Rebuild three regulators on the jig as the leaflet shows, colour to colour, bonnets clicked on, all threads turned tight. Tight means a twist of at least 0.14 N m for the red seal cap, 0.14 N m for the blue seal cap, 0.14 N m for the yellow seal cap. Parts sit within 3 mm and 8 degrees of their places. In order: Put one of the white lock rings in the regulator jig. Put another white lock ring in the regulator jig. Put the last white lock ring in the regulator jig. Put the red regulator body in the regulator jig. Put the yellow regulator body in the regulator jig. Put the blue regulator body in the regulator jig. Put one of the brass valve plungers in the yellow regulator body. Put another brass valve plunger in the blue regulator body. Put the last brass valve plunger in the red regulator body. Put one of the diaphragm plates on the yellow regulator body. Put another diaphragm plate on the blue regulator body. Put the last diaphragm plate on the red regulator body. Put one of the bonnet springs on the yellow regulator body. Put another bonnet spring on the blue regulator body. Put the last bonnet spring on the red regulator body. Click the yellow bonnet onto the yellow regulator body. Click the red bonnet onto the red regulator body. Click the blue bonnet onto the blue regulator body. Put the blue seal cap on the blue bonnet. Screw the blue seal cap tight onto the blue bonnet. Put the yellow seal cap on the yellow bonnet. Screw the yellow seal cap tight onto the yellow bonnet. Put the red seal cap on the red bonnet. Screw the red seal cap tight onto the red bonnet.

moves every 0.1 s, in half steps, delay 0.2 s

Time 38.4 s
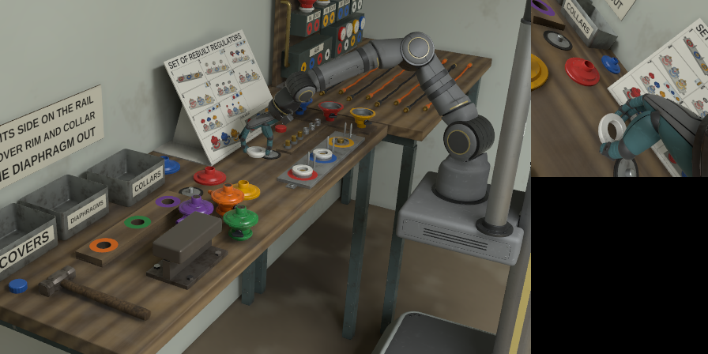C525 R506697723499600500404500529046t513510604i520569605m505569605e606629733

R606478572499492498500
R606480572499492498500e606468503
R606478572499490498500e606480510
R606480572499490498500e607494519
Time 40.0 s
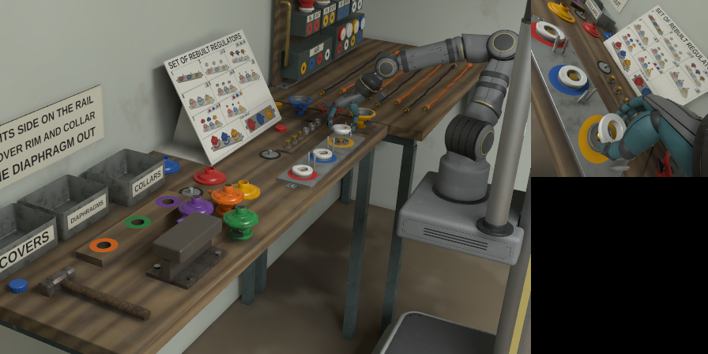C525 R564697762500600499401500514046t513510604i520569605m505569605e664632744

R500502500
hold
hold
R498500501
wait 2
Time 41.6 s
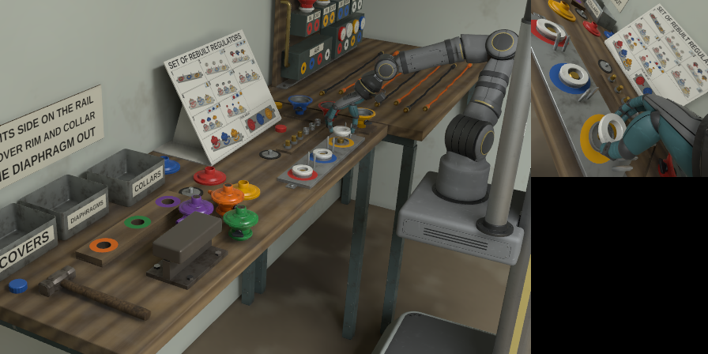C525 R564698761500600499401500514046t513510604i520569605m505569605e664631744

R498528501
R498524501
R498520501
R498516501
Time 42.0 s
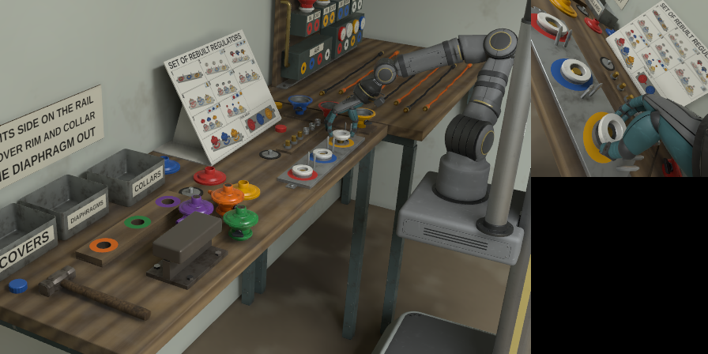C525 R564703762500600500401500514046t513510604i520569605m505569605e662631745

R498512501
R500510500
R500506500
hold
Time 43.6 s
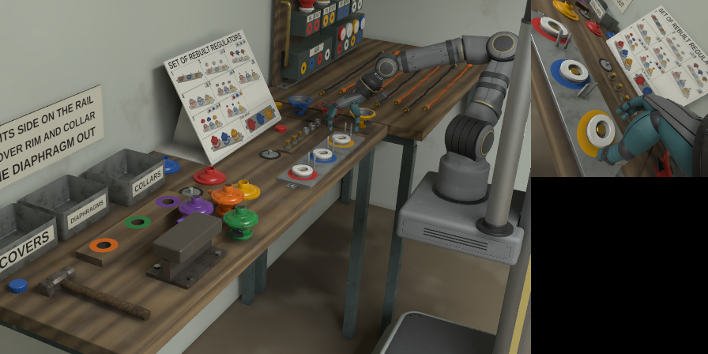C525 R566694766500600500400500507072t513498605i521583606m505582606e668637748

R560466610500468500500i500501500
R555480601499472498500e496554540
R548494587499478498500e490544534
R533508560500486497500
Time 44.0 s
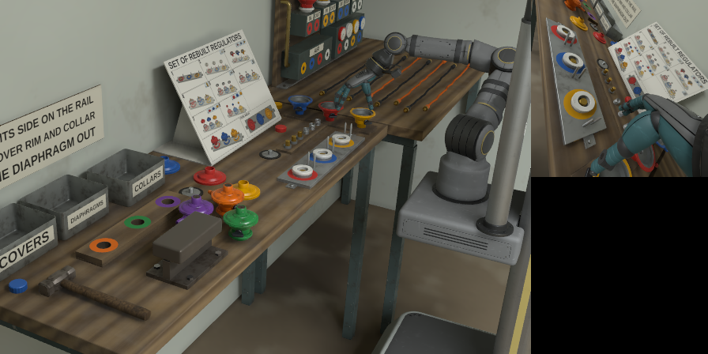C525 R577686785499600500401499488081t513490603i520589604m505589605e671649756

R517518534502492499500
R505516514
hold
hold
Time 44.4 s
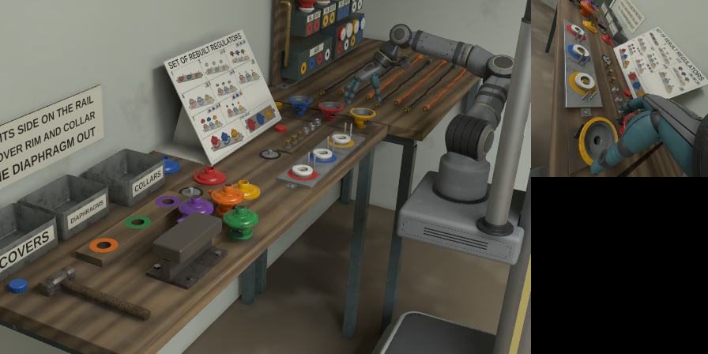C525 R583688795500600500402500479081t513490603i520588605m505589605e670653759

hold
R500524500
R502548499
R502560499
R499552498
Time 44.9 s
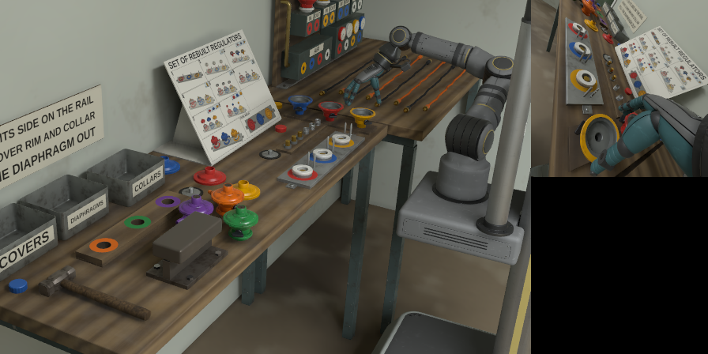C525 R583690795500600500402500479081t513490603i520588605m505589605e671654759

R499534498
R499518498
R500506500
hold
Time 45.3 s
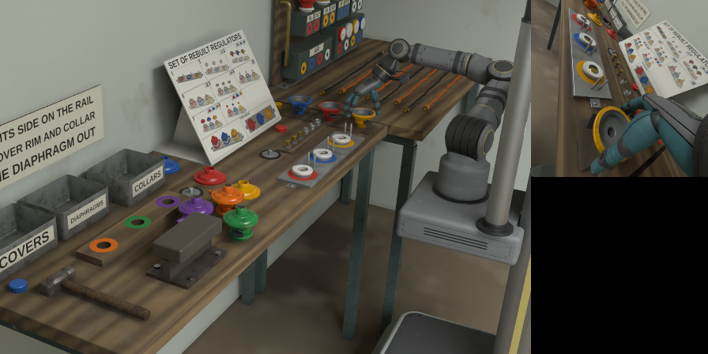C525 R583699795500600500402500479081t513490603i520588605m505589605e672657759

hold
Rt500502501i501500500m500498500
Rt500508501i500499500m500492500
Rt500511501m500488500
Rt500501500m500488500
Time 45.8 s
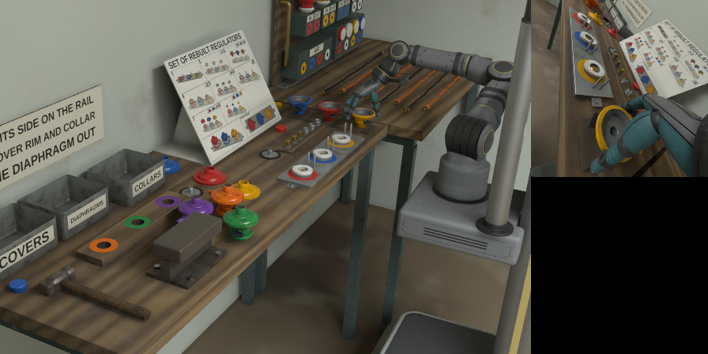C525 R583699795500600500402500479081t513490603i520588605m505588605e672657759

Rm500488500
Rt500508504i500496501m500501500
R500500500t500511504
R500486500t500512504i500497501m500504500
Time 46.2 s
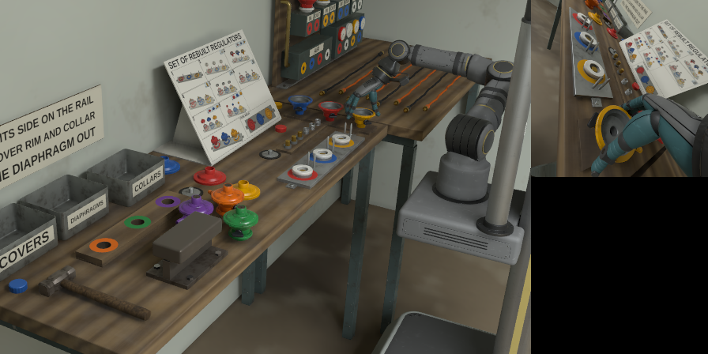C525 R583699795500600500402500479079t513489602i520587605m505575605e672657759

R500470500500502500500t500509502m500499500
R497448500500508500500i499496501
R493432493500514500500t500508502i500495501m500493500e499472486
R486422481500526500500t500509502i500496501
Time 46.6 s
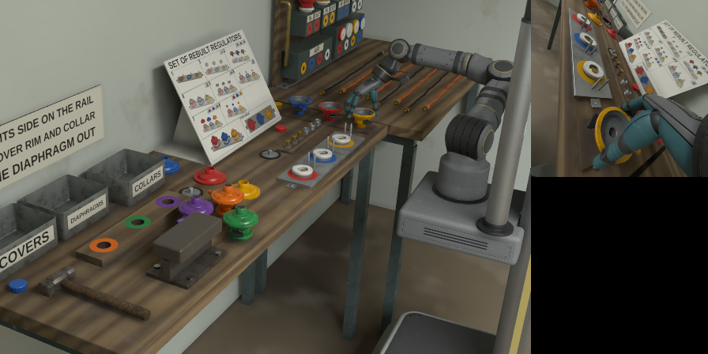C525 R583696795500600500402500479074t513495605i520584606m505580606e672655759

R480422465500536500500t500510501i500497500
R471436449500544500500t500509500i500499499m500497499
R464456440500546500500t500492498i500508498m500498500
R460478435500546500500t500494498i500504498m500498500
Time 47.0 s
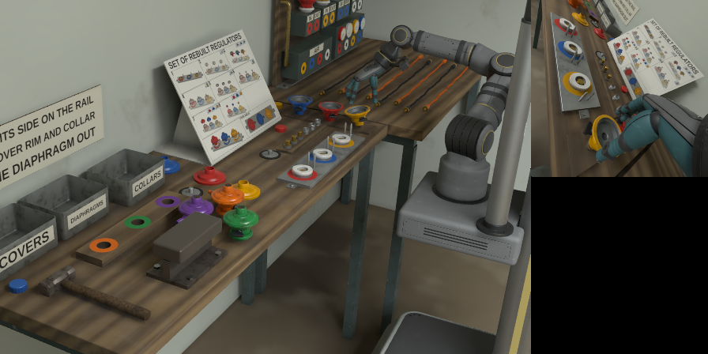C525 R581683791500600500400500496057t513506607i520576608m505573606e672645753

R459492433500544500500t500500498i500500497
R471498449498532501500t500506499
R483502473498518501500t500502499i501497498
R495500494t500503500
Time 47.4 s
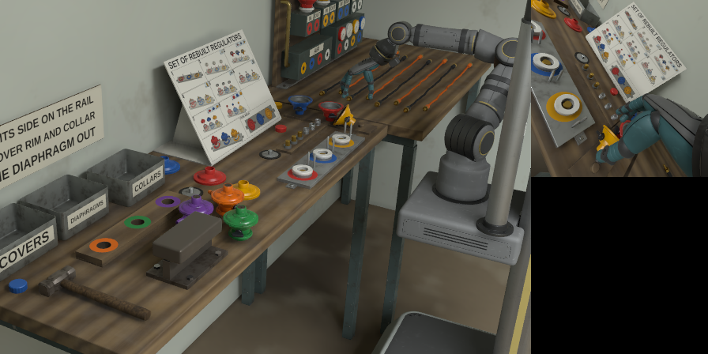C525 R574679780501600501403501524057t513504605i519576607m505571605e670633742

Rt500507500m500497500
Rt500502500i500498500m501500500
R498500504i500496500m500501500
R493500515500494500500t500493501i500500501m500506501
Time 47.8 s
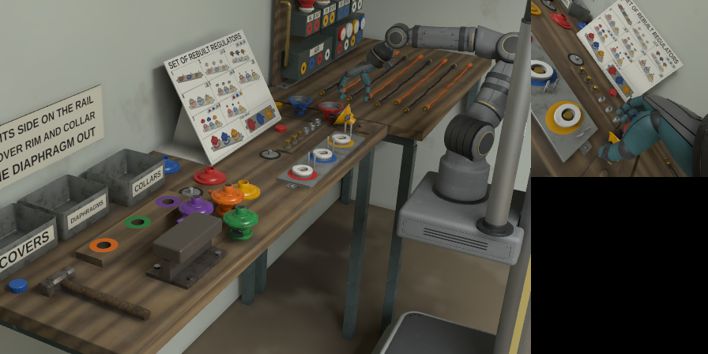C525 R573679777500600500404500528050t513510605i520575605m505570605e670632741

R487500527500486500500t500486500i500510500m500513500
R482504543500474500500t500483499i500513500m500517500
R477510554500466500500t500486498i500512499m500514499
R474514560500460500500i500507498
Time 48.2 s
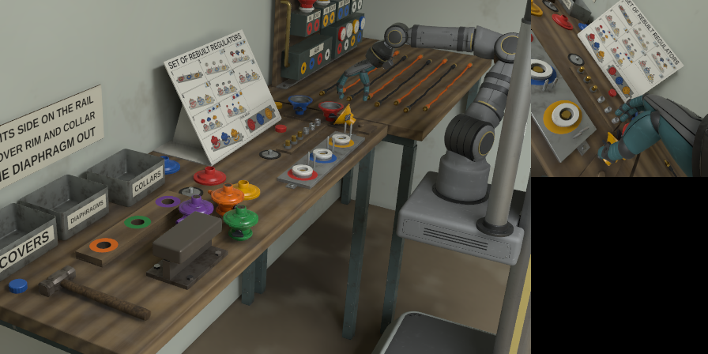C525 R571679781500600500402500521072t513497605i520582606m506582606e668635746

R475516558500458500500
R475516555500458500500
R476516552501458502500i500503499
R476516552501458502500
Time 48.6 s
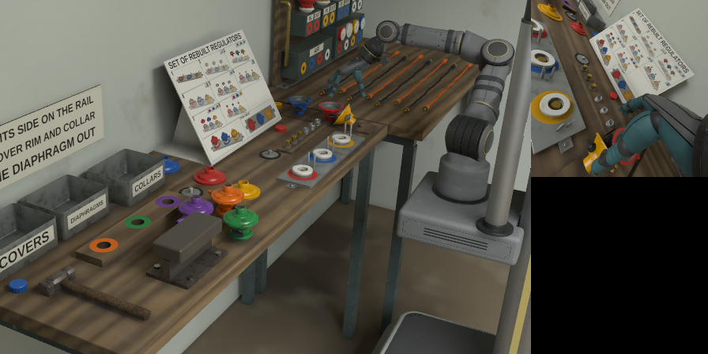C525 R567681790500600500400500499081t513490603i520586605m506589605e661644758

R477518554501458502500
R475520558502460499500
R474522556502462499500
R478520545502474499500
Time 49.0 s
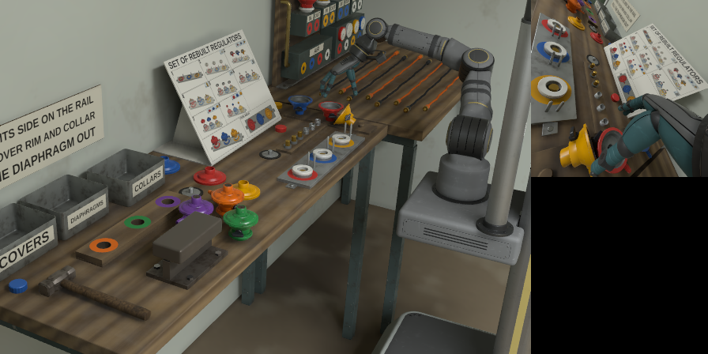C525 R563684800499600500404499474081t513489603i520588605m506589605e649653766

R486518532500486500500
R494510516
hold
hold
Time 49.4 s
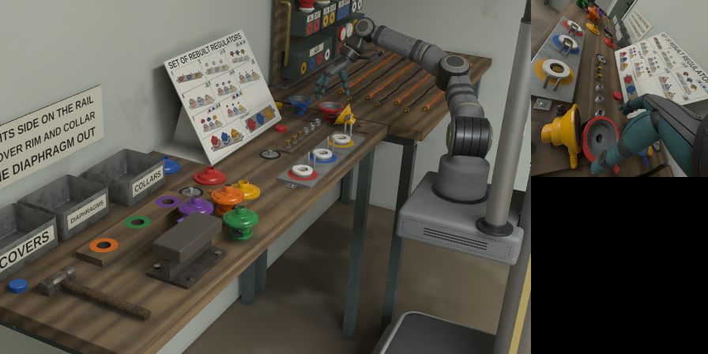C525 R560688807500600499409500459081t513489603i520588605m506589605e638657769

hold
R499524498
R498548497502500499500
R499562496
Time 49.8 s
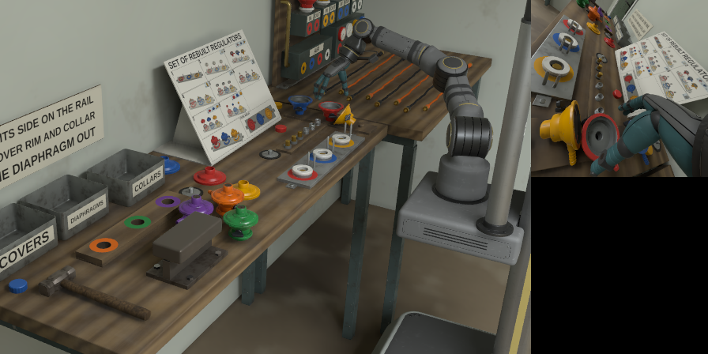C525 R560689808500600500409500459081t513489603i520588605m506589605e638658769

R500552497
R502532499
R500516500e505514504
hold
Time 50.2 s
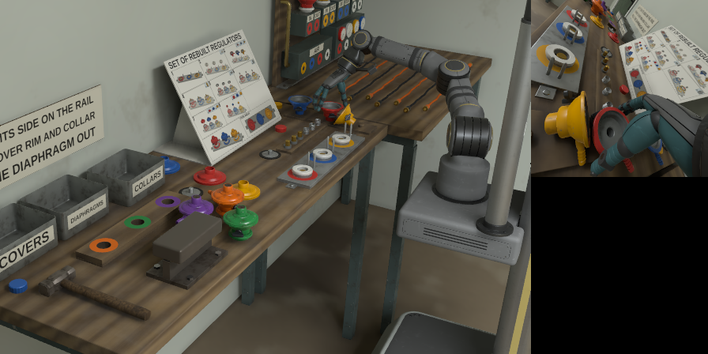C525 R560699807500600500409501459081t513489603i520588605m506589605e641661770

hold
R500500500
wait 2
Rt500505501i499500500m500494500
Rt500511501i500499500m500489500
Rt500512501m500488500
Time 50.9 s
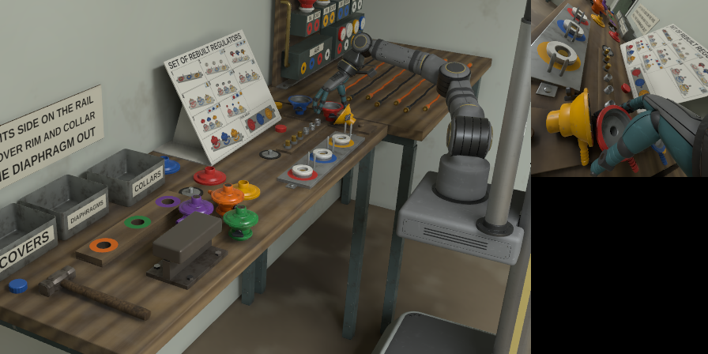C525 R560699807500600500409500459081t513489603i520589604m506589605e641662770

Rt500511501m500488500
Rt500504501i500498501m499500500
Rt500510502i499494502m500499500
Rt501518502i499491503m500497500
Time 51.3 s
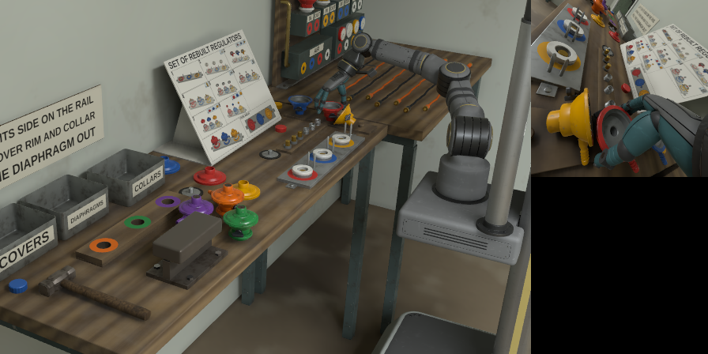C525 R560699807500600500409500459072t513497604i520588605m505576605e641662770

Rt501520501i499491502m500494500
R497492500i500490502m500493499
R497476500
R497456500m500493500
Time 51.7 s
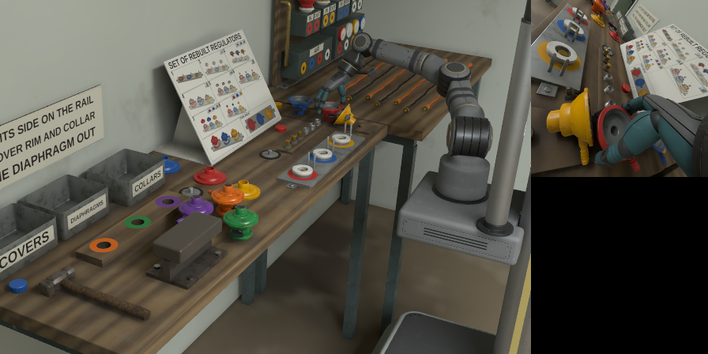C525 R560699807500600500409501459069t513500605i520585605m505577605e641662770

R499438498t500518500i499492502
R499420498
R499398496500502500500
R494398475500506500500t501516500i499489502
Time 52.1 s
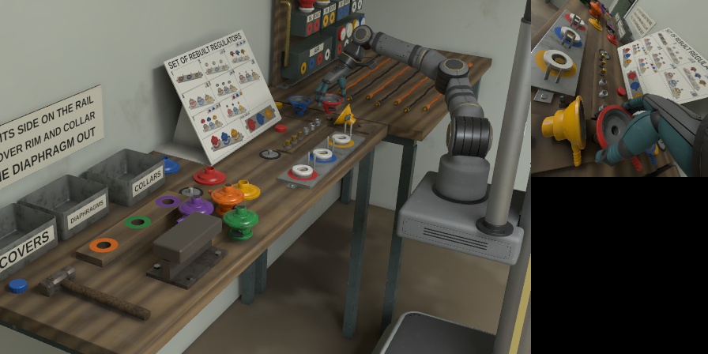C525 R560690807500600500409500459067t513501605i520586605m505576605e639658769

R484418440500512500500e520456480
R477452406500514500500e549460479
R471480385500516500500e558462478
R469496375500518500500e555460473
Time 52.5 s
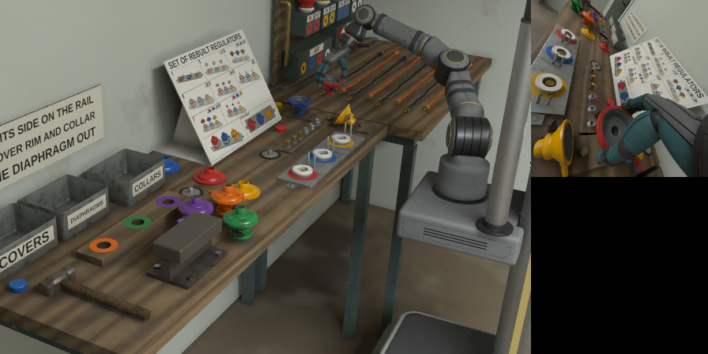C525 R557675799500600501406501465067t513501605i520584605m505576605e640650766

R468504373500520500500
R468504373498520501500
R468504373498520501500
R468502373498520501500
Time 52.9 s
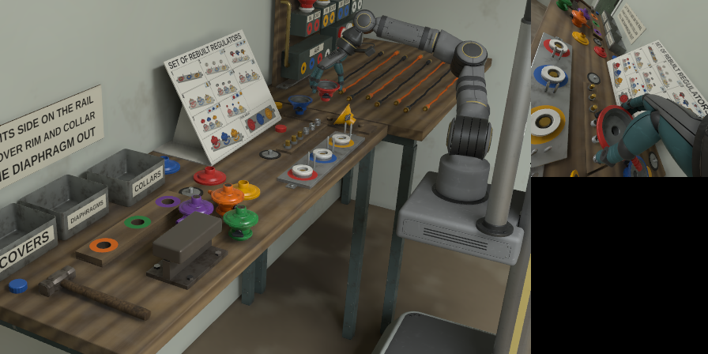C525 R552675777501600501403501476067t513501605i520584605m505576605e649642760

R468502373498522501500
R467502376498522501500
R467502376500522500500e482444441
R467502376500520500500
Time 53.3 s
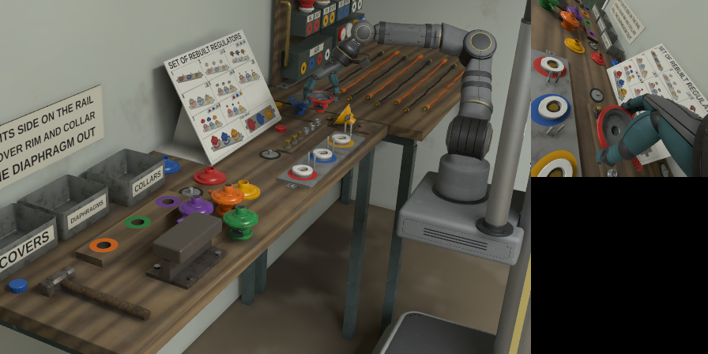C525 R546676754500600500401500489067t513501605i520584605m505576605e649632751

R469502375500520500500
R469504375498520501500i498492502
R469506375498520501500
R467516376498518501500
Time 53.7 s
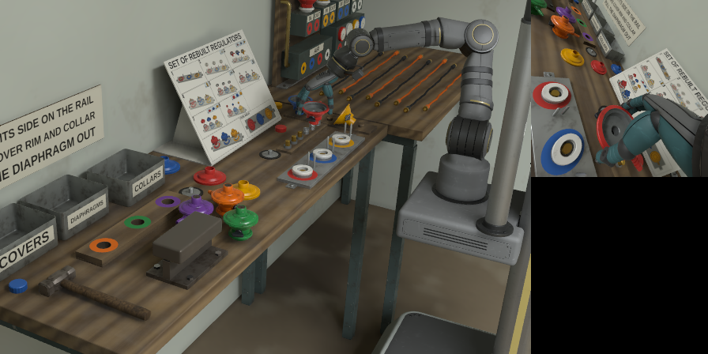C525 R540676732501600501400501501067t513501605i520585605m505576605e644622739

R468528380500518500500
R472544397500514500500
R478556422500512500500
R488556452498508501500
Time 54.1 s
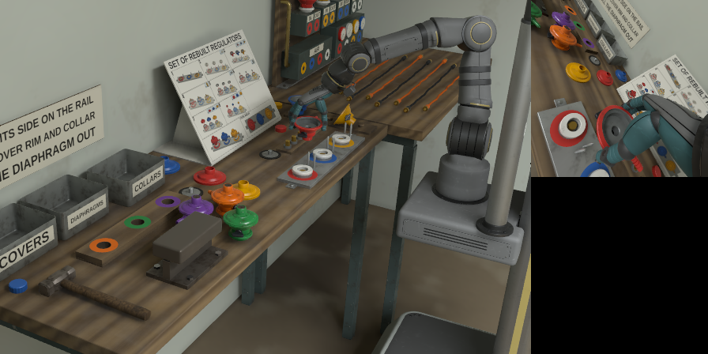C525 R535681710501600501401501512067t513501605i519586605m505576605e636616722

R494544477
R498528494
R498514501
hold
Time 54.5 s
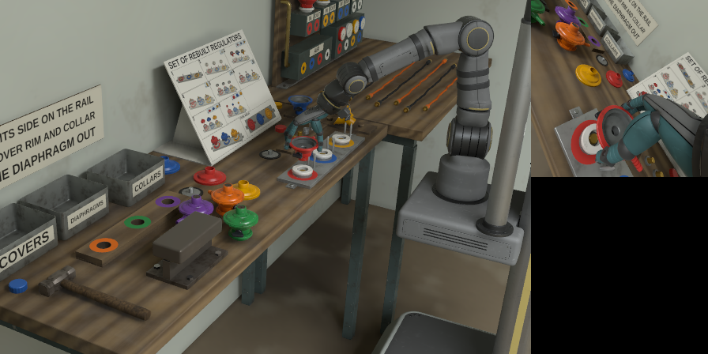C525 R533690704500600500401500516067t513501605i519586605m505576605e632614711

hold
Rt499516500
hold
hold
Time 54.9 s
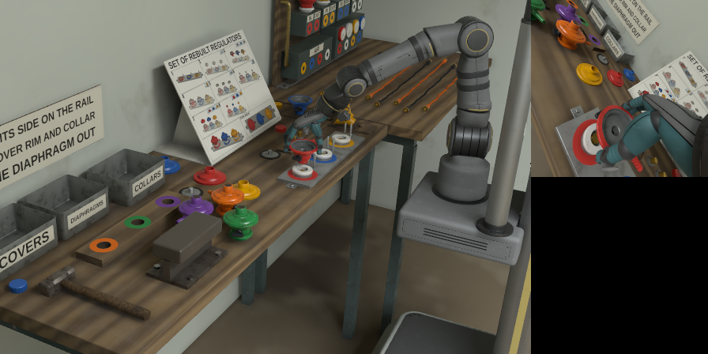C525 R533691704500600500401500516067t512501605i519586605m505576605e632614710

R503510500496502501500
R503524498491504501500
R505532496488504501500
R503528498488502501500
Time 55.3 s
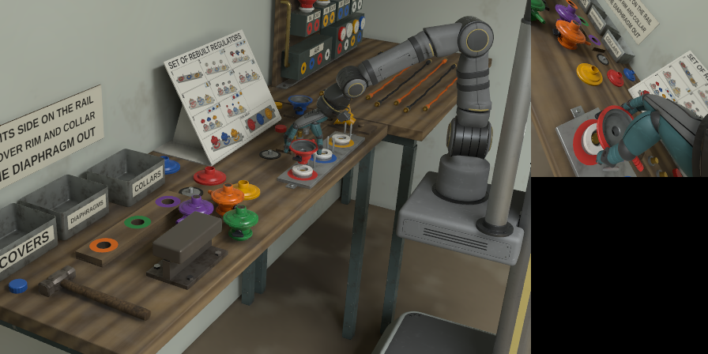C525 R533693703500600497401500517067t512501605i519585605m505576605e631614709

R501522502t502516501m501495500
R500518503
R500514503
R501510502
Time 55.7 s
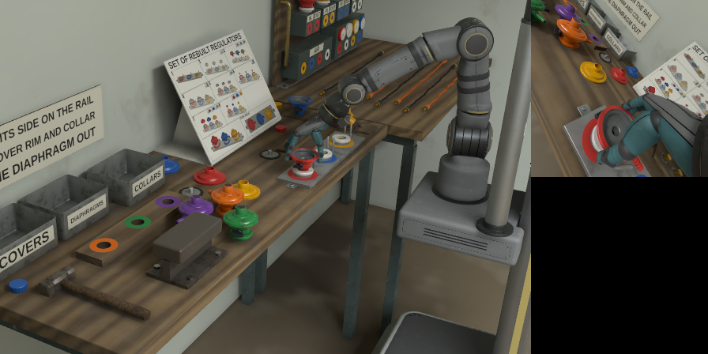C525 R534697703500600493402501518067t512501605i519586605m505576605e630615703

hold
hold
hold
hold
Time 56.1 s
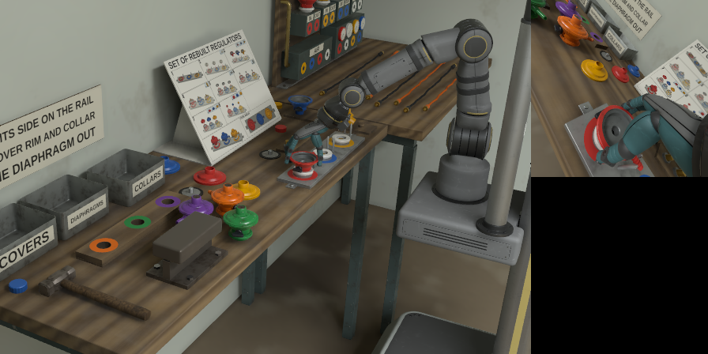C525 R534699703500600493402501517067t512501605i520586605m505576606e629615702

hold
Re498502487
R498500501t501511501i499494502m500496500
R498498501t500502500i500498500m500499500
Rt500499500i500499500m500501500
R501496502t500499500i500499500m500502500
R501496502t500500501i500501500m500503500e503500493
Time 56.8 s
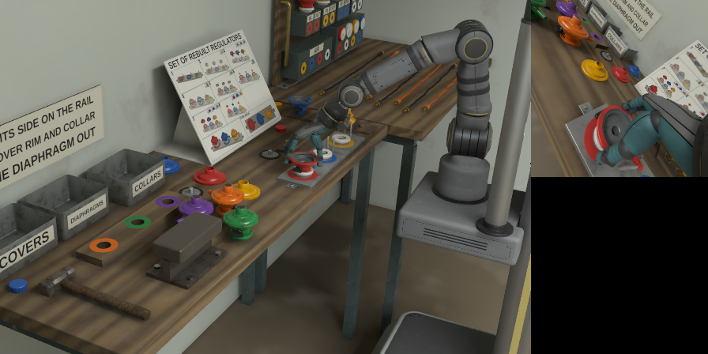C525 R534699703500600493402501517071t512499605i520588605m505576606e629615700

R501494502t501500501m500503500
R501492502t501495499i500502499m500510499
R501484502t501493498m500512499
R501476502t501493498m500511499
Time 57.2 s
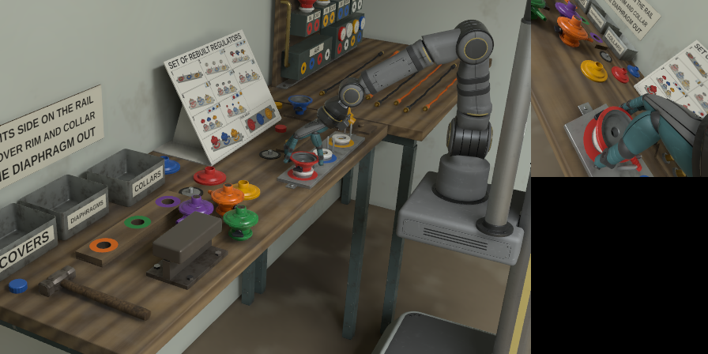C525 R534698703500600493402501518076t512496605i520588605m505580606e630615699

R500466503t501496499i500503499m500504500
R500454507t500499500i500503499
R505438521m500498500
R513430542
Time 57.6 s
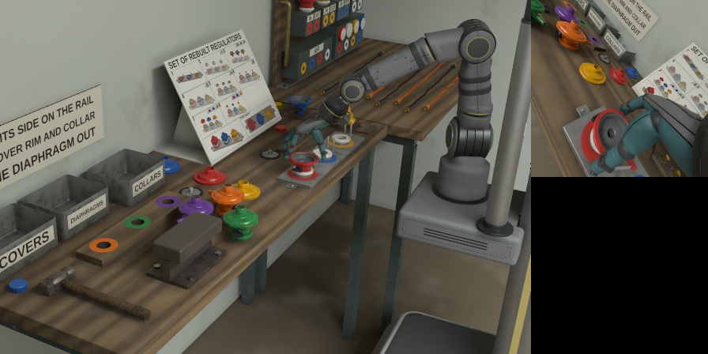C525 R534693703500600493402501518081t513489603i520589605m505591605e632615700

R522446575m500499500
R528470601
R531490611
R528498603502504499500
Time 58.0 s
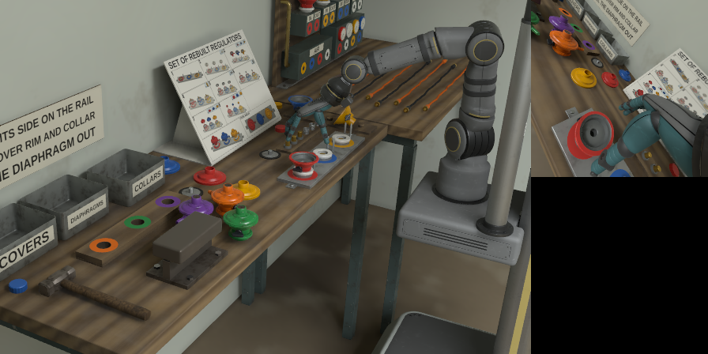C525 R536683711500600493402501517081t512490603i520590604m505590605e636615697

R523500587505514494500
R519500575507526490500
R517500564510536483500
R516500563510540483500
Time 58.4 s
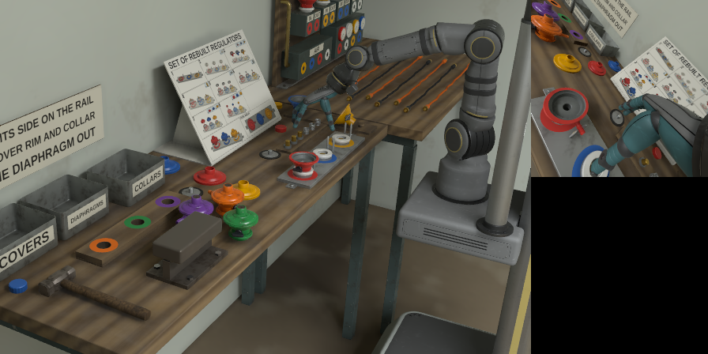C525 R541683729501600494402502522081t512490603i520590604m505590605e636614699

R514500561512540482500
R514500561512540482500
R514500561512540482500
R514500561512540482500
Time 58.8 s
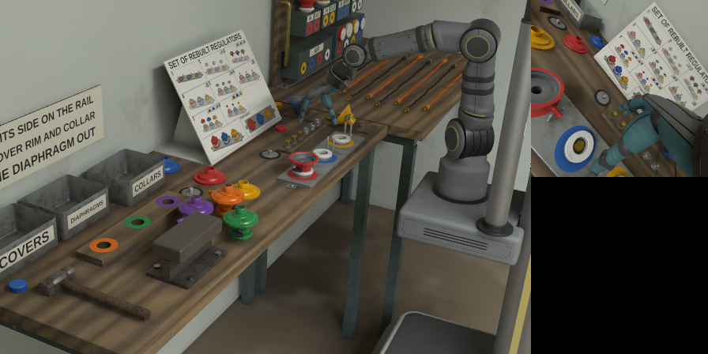C525 R544683740511599499411510544081t512490603i520590604m505590605e633614702

R516500563512540482500
R514498564512540482500
R514498564512540482500
R514500564513540483500
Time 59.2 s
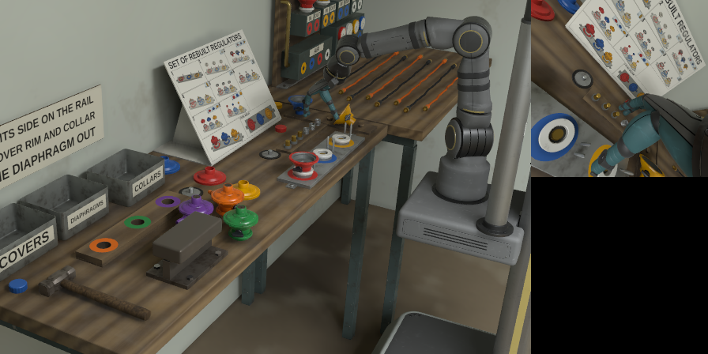C525 R547683750522598501426516565081t512490603i520590604m505590605e631615713

R514502564514540482500e471522570
R516502563513540481500
R516502563512540482500
R514500561512540482500
